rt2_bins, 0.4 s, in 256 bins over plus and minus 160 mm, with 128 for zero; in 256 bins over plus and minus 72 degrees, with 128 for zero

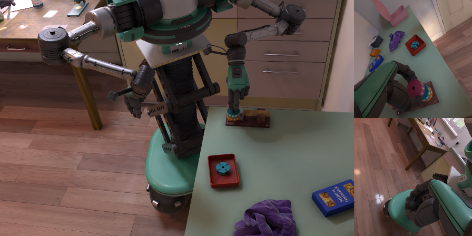R 339 -301 139, 2 0 -100, -99 -12 -2, 18, tips 15 31 124, 24 64 124, 6 63 124, -11 43 56, -22 42 51. L 412 40 89, 0 -2 -100, -89 45 -1, 36, tips 15 -21 124, 24 -71 125, 6 -73 125, -10 -43 56, -22 -42 51. Base. Camera 1336 -498 993, -70 24 -67, 41 91 -10

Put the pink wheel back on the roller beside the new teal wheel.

0 128 128 128 128 128 128 246 128 128 128 128 128 128 128 128 128 128 128 128 128 128 128 128 128 121 128 128 128 199 128 128 128 128 128 128 128 128 128 128 128 128 128 128 128 128 128 128
